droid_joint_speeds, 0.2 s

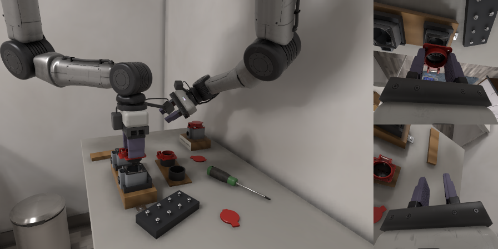R joints 32 10 -64 62 94 -66 -146, 397 58 150, -41 71 -58, 34 70 62, 30. L joints 15 22 -94 113 13 -90 49, 113 20 136, 0 0 -100, -71 -70 0, 41. Torso joints 629. Base. Camera -353 -271 372, 91 30 -30, 33 -94 4

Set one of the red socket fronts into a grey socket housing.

[0.00, 0.00, 0.00, 0.00, 0.00, 0.00, 0.00, 0.68, -0.01, -0.01, 0.00, -0.09, -0.01, 0.07, -0.02, 0.63, 0.000, 0.000, 0.000, 0.00]
